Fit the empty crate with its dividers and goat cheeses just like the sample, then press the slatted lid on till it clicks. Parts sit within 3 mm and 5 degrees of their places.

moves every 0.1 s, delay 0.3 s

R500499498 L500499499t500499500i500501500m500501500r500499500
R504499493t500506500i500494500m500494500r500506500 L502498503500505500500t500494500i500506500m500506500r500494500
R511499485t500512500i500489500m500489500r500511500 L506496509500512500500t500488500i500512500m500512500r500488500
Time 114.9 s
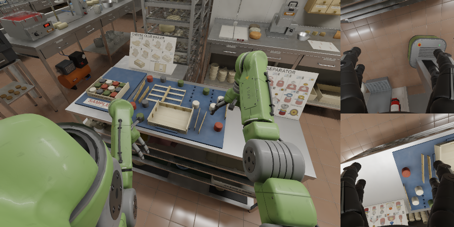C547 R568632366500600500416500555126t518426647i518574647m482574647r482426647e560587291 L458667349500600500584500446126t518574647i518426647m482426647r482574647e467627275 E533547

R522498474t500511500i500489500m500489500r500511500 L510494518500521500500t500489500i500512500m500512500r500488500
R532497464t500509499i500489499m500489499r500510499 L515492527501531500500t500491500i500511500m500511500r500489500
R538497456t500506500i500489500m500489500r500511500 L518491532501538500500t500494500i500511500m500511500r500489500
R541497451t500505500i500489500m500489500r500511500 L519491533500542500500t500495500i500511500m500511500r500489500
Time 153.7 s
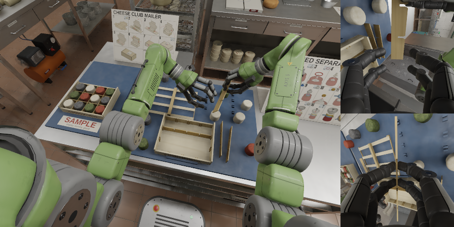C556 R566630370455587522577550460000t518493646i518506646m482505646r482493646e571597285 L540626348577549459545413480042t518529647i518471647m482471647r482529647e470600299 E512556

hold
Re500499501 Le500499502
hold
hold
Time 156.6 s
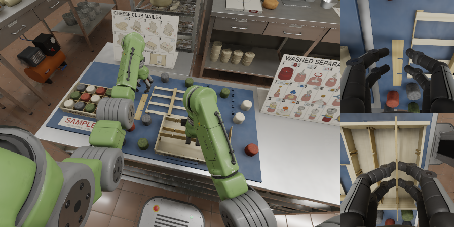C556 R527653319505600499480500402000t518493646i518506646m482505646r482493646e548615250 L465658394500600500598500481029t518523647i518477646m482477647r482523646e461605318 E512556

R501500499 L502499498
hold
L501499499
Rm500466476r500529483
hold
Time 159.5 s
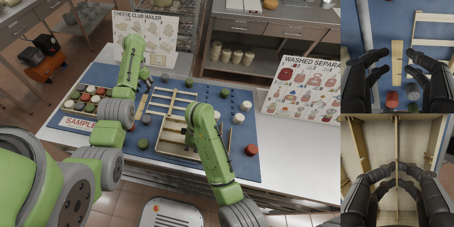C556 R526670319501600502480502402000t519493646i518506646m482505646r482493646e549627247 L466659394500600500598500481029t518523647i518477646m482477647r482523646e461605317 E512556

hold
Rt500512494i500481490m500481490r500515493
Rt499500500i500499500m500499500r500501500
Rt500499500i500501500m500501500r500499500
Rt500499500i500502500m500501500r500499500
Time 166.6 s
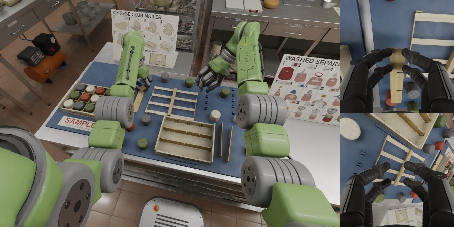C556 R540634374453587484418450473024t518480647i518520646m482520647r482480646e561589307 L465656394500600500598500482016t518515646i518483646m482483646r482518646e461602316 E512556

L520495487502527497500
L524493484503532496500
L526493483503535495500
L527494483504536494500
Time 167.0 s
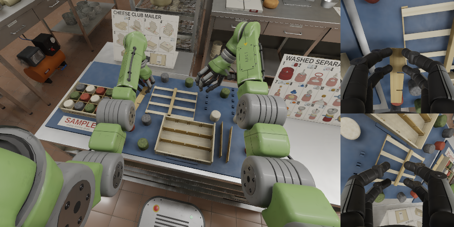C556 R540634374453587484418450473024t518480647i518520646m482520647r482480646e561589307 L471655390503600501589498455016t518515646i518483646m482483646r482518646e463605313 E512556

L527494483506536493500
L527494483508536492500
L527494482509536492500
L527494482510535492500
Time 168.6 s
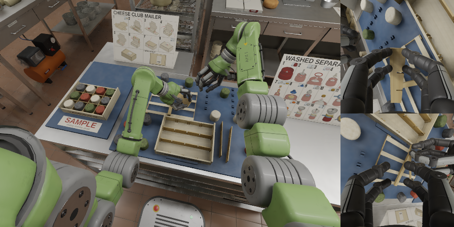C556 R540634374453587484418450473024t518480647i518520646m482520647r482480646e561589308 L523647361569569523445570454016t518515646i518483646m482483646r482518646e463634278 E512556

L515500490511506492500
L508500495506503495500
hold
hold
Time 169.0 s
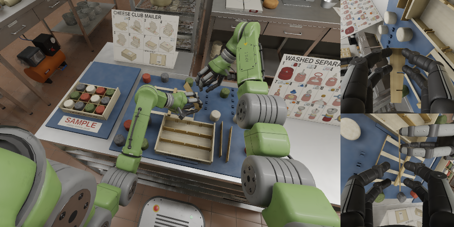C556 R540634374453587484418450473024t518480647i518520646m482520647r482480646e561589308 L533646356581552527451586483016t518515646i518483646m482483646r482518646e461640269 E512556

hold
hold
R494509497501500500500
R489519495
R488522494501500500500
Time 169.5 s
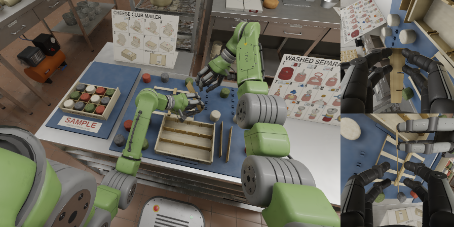C556 R540634374453587484418450473024t518480647i518520646m482520647r482480646e561589308 L534646356583550527453587485016t518515646i518483646m482483646r482518646e461640269 E512556

R489518495
R491515496
R493511497t500503500i500498500m500497500r500502500 L500499498
R497506497t500505500i500496500m500495500r500504500
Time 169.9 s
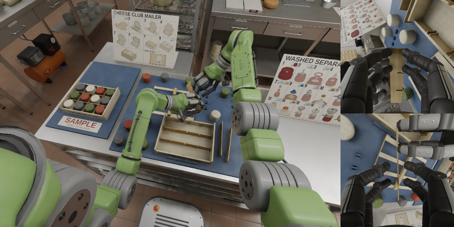C556 R536641373453587485418450473024t518480647i518520646m482520647r482480646e560596306 L534646356583550527453587485016t518515646i518483646m482483646r482518646e461640269 E512556

Rt500505500i500496500m500495500r500504500
Rt500505500i500496500m500495500r500504500
Rt500505500i500496500m500495500r500504500
R500499499t500505500i500496500m500495500r500504500
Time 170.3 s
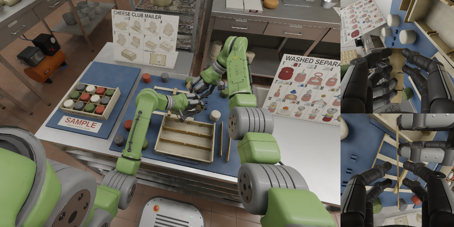C556 R534646372453587485418450473016t518485647i518517646m482516647r482483646e558600305 L534646356583550527453587485016t518515646i518483646m482483646r482518646e461640268 E512556

Rt500505500i500496500m500495500r500504500
Rt500505500i500496500m500495500r500504500
Rt500505500i500496500m500495500r500504500
Ri500495500m500500499r500505500
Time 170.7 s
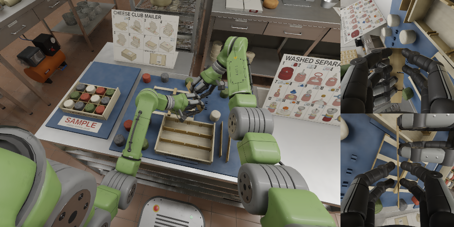C556 R534646372453587485418450473006t518491647i518513646m482511647r482487646e558600305 L534646356583550527453587485016t518515646i518483646m482483646r482518646e461640269 E512556

Rt500500499i500495500m500500499r500505500
Rt500500499i500500499r500505500
Rt500507497i500493497m500492497r500505497
Rt500516493i500480490m500479490r500518490
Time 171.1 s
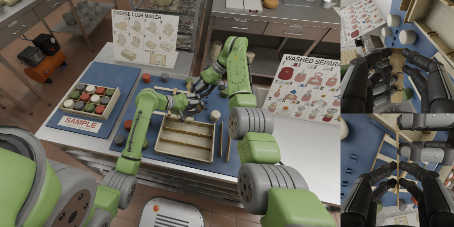C556 R534646372453587485418450473000t518493647i518510647m482510647r482492647e558600305 L534646356583550526453587485016t518515646i518483646m482483646r482518646e461640269 E512556

Rt500523487i500468481m500468481r500528481
Rt500524485i500466478m500466478r500530479
Rr500530480
Rm500467479
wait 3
L500499499500499500500
R500497499
hold
hold
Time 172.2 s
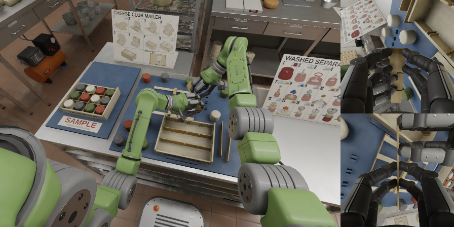C556 R534646372453587485418450472000t518495646i518508646m482507646r482495645e558600305 L534646356583550527453587485016t518515646i518483646m482483647r482518646e461640268 E512556

hold
Lt500494497i500511496m500511496r500489496
Lt500502499i500502498m500502498r500498498
Lt500511500i500491500m500492500r500508500
L500500499t500513501i500488500m500488500r500511500
L500500499t500511501i500486501m500487501r500511501
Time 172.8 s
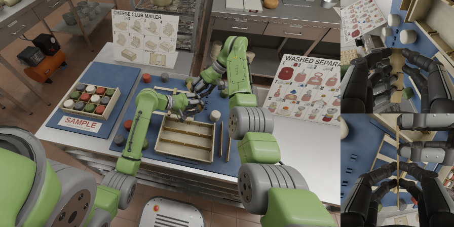C556 R534645373453587485418450472000t518495646i518508646m482507646r482495645e558600305 L534646356583550527453587485016t518515646i518484646m482483646r482518646e461640268 E512556

Li500492501m500493501
Li500497500m500498500
hold
L496496498i500501500
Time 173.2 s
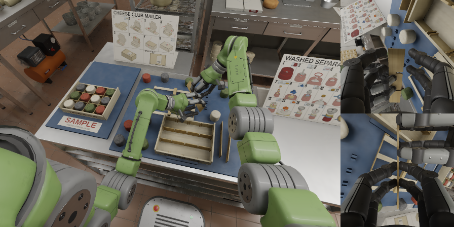C556 R534645373453587485418450473000t518496646i518508646m482507646r482495645e558600305 L534647356582550527453587484042t518529647i518471647m482471647r482528646e461640268 E512556

L489492495
L483489493
L480488493
L484491494
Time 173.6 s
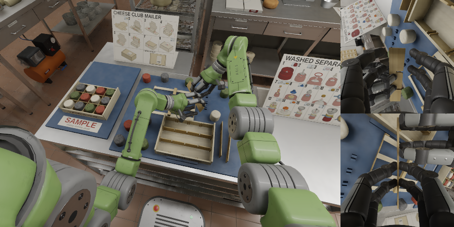C556 R534645373453587485418450473000t518496646i518508646m482507646r482495645e558600305 L531645355582550527453587484042t518529647i518471647m482471647r482529646e461640267 E512556

L493495497
hold
L501499499
hold
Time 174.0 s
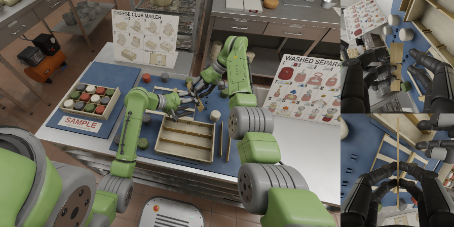C556 R534645373453587485418450473000t518496646i518508646m482507646r482495645e558600305 L525641353582550527453587484042t518529647i518471647m482471647r482529646e460640266 E512556

R500497498 L500497499
R500490498e500490501 L500490499e501491503
R500482498e500481501 L500482499e501483502
R500477498e500477501 L500478498e500478502
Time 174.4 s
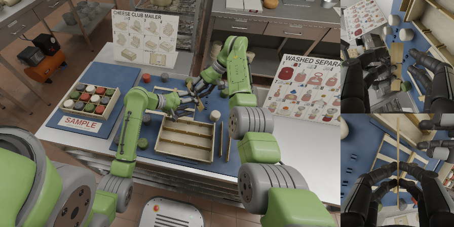C556 R534645373453587485418450473000t518496646i518508646m482507646r482495645e558599305 L525641353582550527453587484042t518529647i518471647m482471647r482529646e459639266 E512556

R500480498e500479501 L500481498e500479501
R500485498e500484502 L500486499e500484501
L500494499
hold
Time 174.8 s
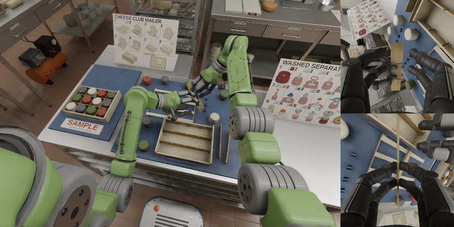C556 R534645373453587485418450473000t518496646i518508646m482507646r482495645e558599305 L525641353582550527453587484042t518529647i518471647m482471647r482529646e459639266 E512556

hold
hold
hold
L489500497499503504500t500502500i500498500m500498500r500502500
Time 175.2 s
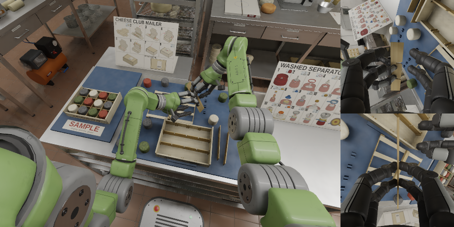C556 R534645372453587485418450473000t518496646i518508646m482507646r482495645e558600305 L525641353582550527453587484042t518529647i518471647m482471647r482529646e459640266 E512556

Rt500523486i500466477r500529481 L476501497498506509500
R496500493501502498500 L462502496496509515500m500498500
R491501486502505496500 L450504495495512520500
R485502477503507494500 L441505494496514524500
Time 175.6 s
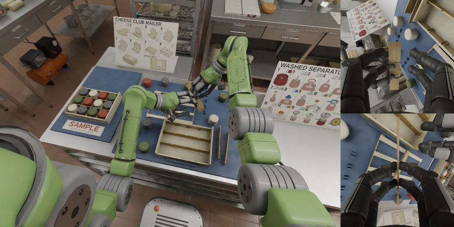C556 R533645372453587485418450473000t518496646i518508646m482507646r482495645e558600305 L520642352580555523447584485044t518530647i518470647m482470647r482530646e459638268 E512556

R481502469505509492500 L437507493497515526500
R477504462506512490500 L436510492498515527500
R474506458505513488500 L437512492499515527500
R472508457504514487500 L439516492501515527500
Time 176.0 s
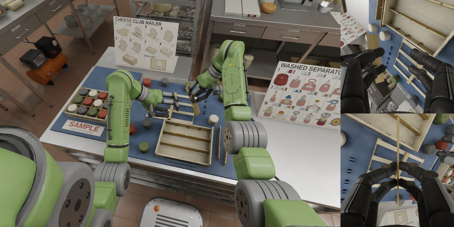C556 R528646364459591494411459479000t518495646i518508646m482507646r482495645e553611293 L496645349561579505421561494046t518531647i518469647m482469647r482531646e457630276 E512556

R472510458504514487500 L441520492502515526500
R473515459504514487500 L446525493503514525500
R475519462503514487500 L453527494504513523500e501514490
R479520468502513488500 L466524494504510518500
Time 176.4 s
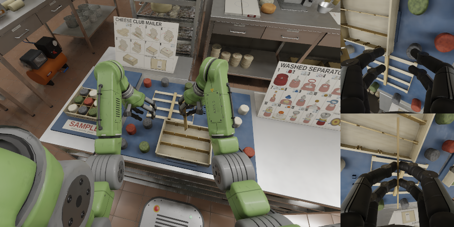C556 R517650347477597509403478496000t518495646i518508646m482507646r482495645e545623274 L469653347528596496405528514046t518531647i518469647m482469647r482531646e456619276 E512556

R483520474501510490500e494506489 L479517496503507513500e502515491
R488516482501507493500 L491508498502504507500
R494513488501505496500 L498503498
R498507494500503498500
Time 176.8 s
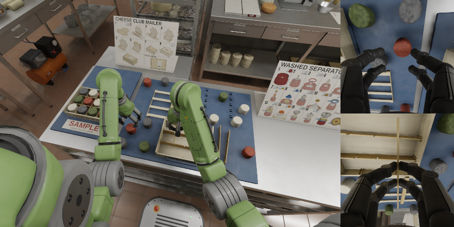C556 R508657334497599515401495514000t518495646i518508646m482507646r482495645e540629261 L453662345502600499404503529046t518531647i518469647m482469647r482531646e456624272 E512556

R500502498 L501500499500500501500
hold
hold
R500504498502500497500
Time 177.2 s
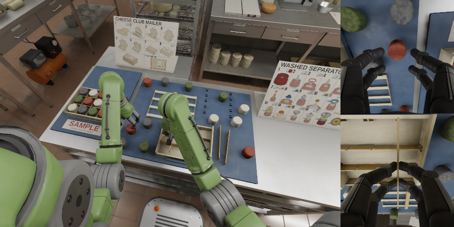C556 R507661331503599516402499519000t518495646i518508646m482507646r482495645e539631259 L453663345500600500405500530046t518531647i518469647m482469647r482531646e456625272 E512556

R500509496504500494500
R500511496503500495500
R500510498502500498500
R500508499500500500500
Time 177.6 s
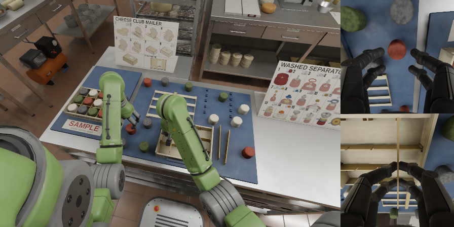C556 R506663330507598518402503519000t518495646i518508646m482507646r482495645e539632258 L453663345500600500405500530046t518531647i518469647m482469647r482531646e456625272 E512556

R500506498499500501500
R501506498496500501500
R501506499493500502500
R501506500492500502500
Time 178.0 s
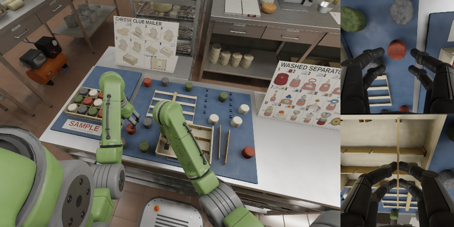C556 R506667330508598519402505519000t518496646i518508646m482507646r482495645e539634257 L453663345500600500405500530046t518531647i518469647m482469647r482531646e456625272 E512556

R501506501492500502500
R501505501492500502500
R501504500494500502500
R501503500496500501500
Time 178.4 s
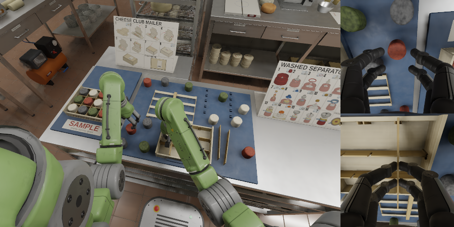C556 R506670330506600508402504519000t518496646i518508646m482507646r482495645e538632261 L453663345500600500405500530046t518531647i518469647m482469647r482531646e456625272 E512556

R501503500497500501500
R501503500498500501500
R501505501498500500500
R501506501
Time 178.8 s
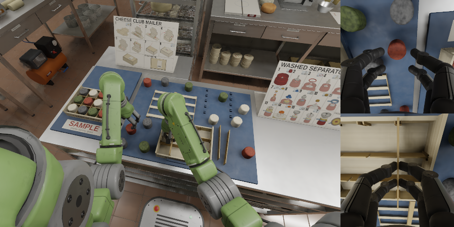C556 R506672330504600501402504519000t518495646i518508646m482507646r482495645e538631264 L453663345500600500405500530046t518531647i518469647m482469647r482531646e456625272 E512556

R501507500
R501508499
R501508499
R501507499
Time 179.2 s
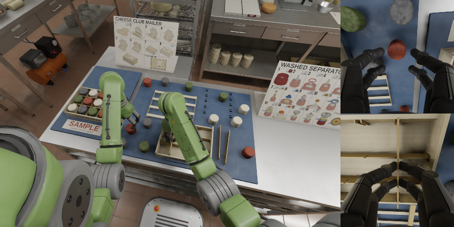C556 R507675331504600498402504519000t518496646i518508646m482507646r482495645e538631265 L453663345500600500405500530046t518531647i518469647m482469647r482531646e456625272 E512556

R501506499
hold
R501501499
hold
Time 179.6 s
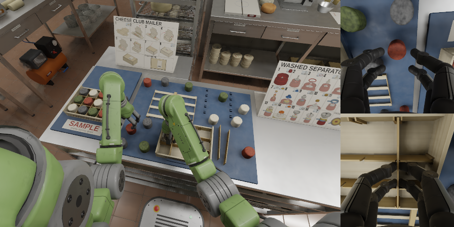C556 R507678331504600498402504519000t518496646i518508646m482507646r482495645e538633265 L453663345500600500405500530046t518531647i518469647m482469647r482531646e456625272 E512556

hold
Rt500512494i500481490m500483491r500516492
Rt500499500i500499500m500499500r500501500
Ri500501500m500501500r500499500
Rt500499500i500501500m500501500r500499500
Rt500499499i500502499m500502499r500499499
Rt500498499i500502499m500502499r500498499
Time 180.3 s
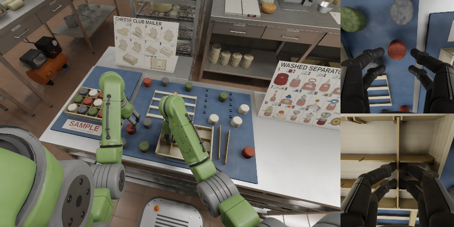C556 R507678331504600498402504519000t518493647i518509646m482509646r482493646e538633265 L453663345500600500405500530046t518531647i518469647m482469647r482531646e456625272 E512556

Rt500492500i500506500m500506500r500493500
Rr500493501
Ri500503501m500503501r500495501
hold
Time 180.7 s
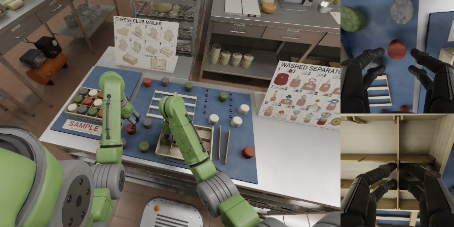C556 R507679331504600498402504519006t518490646i518512646m482511646r482490645e538633265 L453663345500600500405500530046t518531647i518469647m482469647r482531646e456625272 E512556

R500493499
R500483499
R508473499
R520466499
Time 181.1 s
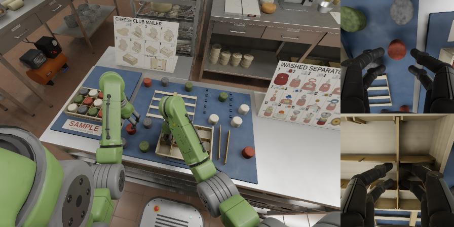C556 R507677331504600498402504519015t518485646i518516647m482515647r482485646e538633265 L453663345500600500405500530046t518531647i518469647m482469647r482531646e456625272 E512556

R537470498500501501500
R554481497500503501500
R564491496500504501500
R567496496500504501500
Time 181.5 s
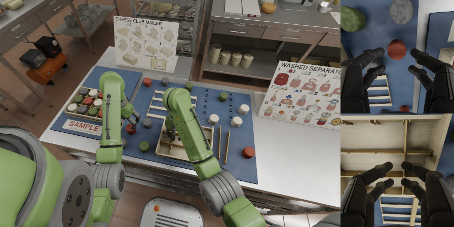C556 R515665331503600499402503519015t518485646i518515647m482515647r482485646e541627264 L453663345500600500405500530046t518531647i518469647m482469647r482531646e457625272 E512556

R568500497500503500500
R567502497500503500500
R564504497501504500500
R560505497501504500500 L500499499
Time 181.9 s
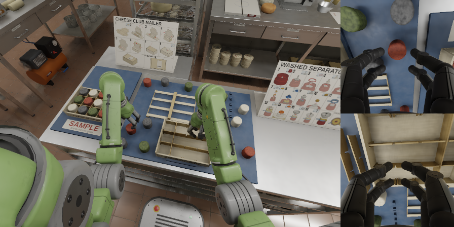C556 R542663330501600499403501524015t518485646i518515647m482515647r482485646e550626259 L452663345500600500405500530046t518531647i518469647m482469647r482531646e456625272 E512556

R551506497500503500500
R537506497
R522504498500501499500
R509501499
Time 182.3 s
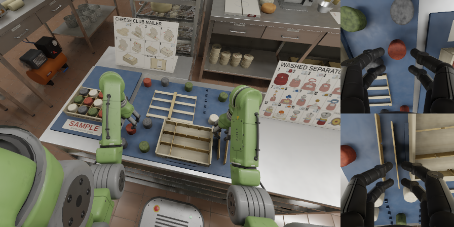C556 R567665329499600500404499529015t518485646i518515647m482515647r482485646e557627257 L452663345500600500405500530046t518531647i518469647m482469647r482531646e456625272 E512556

R502500499
hold
hold
hold
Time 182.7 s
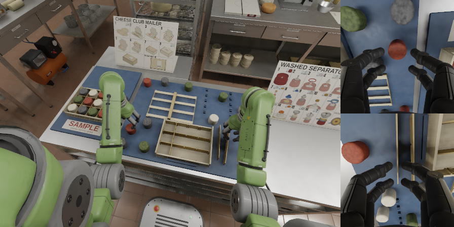C556 R573666329500600500405500530015t518485646i518515647m482515647r482485646e558627257 L452663345500600500405500530046t518531647i518469647m482469647r482531646e456625272 E512556

hold
R500500499
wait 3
R500504500
R500510500
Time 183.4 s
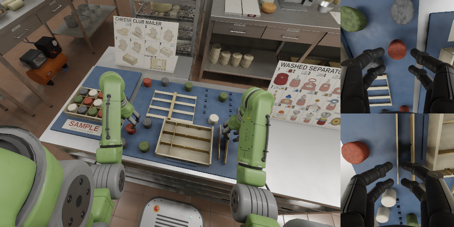C556 R573666329500600500405500530015t518485646i518515647m482515647r482485646e558628257 L452663345500600500405500530046t518531647i518469647m482469647r482531646e456625272 E512556

R500515500e499506498
R500519499e499506496
R500520498
R500517499
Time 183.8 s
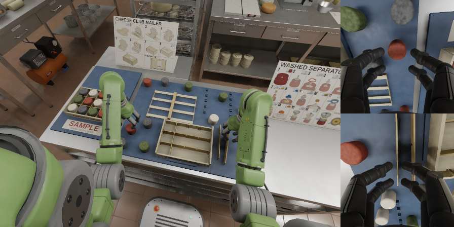C556 R573670330500600500405500530015t518485646i518515647m482515647r482485646e558629257 L452663345500600500405500530046t518531647i518469647m482469647r482531646e456625272 E512556

R500512499
R500509499t500502500i500497500m500497500r500501501
Rt500504500i500495500m500495500r500504501
Rt500504500i500495500m500495500
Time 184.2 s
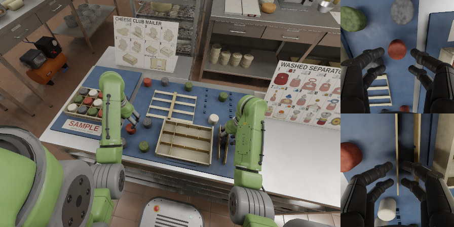C556 R573677329500600500405500530015t518485646i518515647m482515647r482485646e558632256 L452663345500600500405500530046t518531647i518469647m482469647r482531646e456625272 E512556

Rt500504500i500495500m500495500r500506500
Rt500504500i500495500m500495500r500506500
Rt500504500i500495500m500495500r500506500
R500498499t500504501i500495500m500498500r500503500
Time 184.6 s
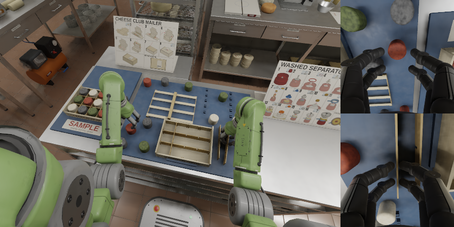C556 R573679329500600500405500530005t518489646i518510647m482510647r482489647e558633256 L452663345500600500405500530046t518531647i518469647m482469647r482531646e456625272 E512556

R500491499t500504498i500493496m500492496r500508496
R500481499t500513493i500480489m500479488r500521488
R500468499t500521486i500469479m500468479r500532479
R496460499501500500500t500523486i500467478m500466477r500534477
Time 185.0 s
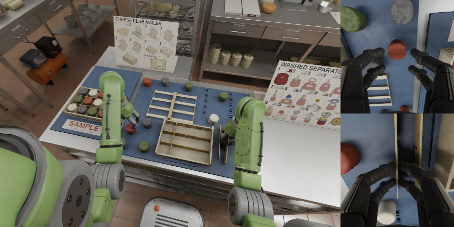C556 R573677329500600500405500530000t518492647i518508648m482508647r482492648e558632256 L452663345500600500405500530046t518531647i518469647m482469647r482531646e456625272 E512556

R480462500503499499500t500522487m500467478
R462469501504497499500i500468479r500533478
R449481502505496499500t500521487e487487491 Le500501501
R445492502507496498500
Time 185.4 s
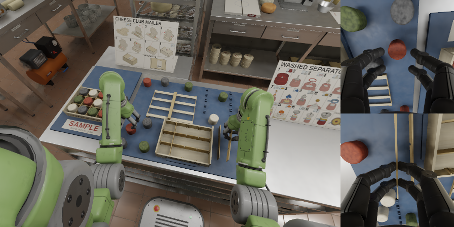C556 R569662330501600503404500530000t518494646i518506646m482506646r482493646e557626256 L452663345500600500405500530046t518531647i518469647m482469647r482531646e456625272 E512556

R448500502507496498500
R455504502506496499500
R468505502504497500500
R479506500503498501500
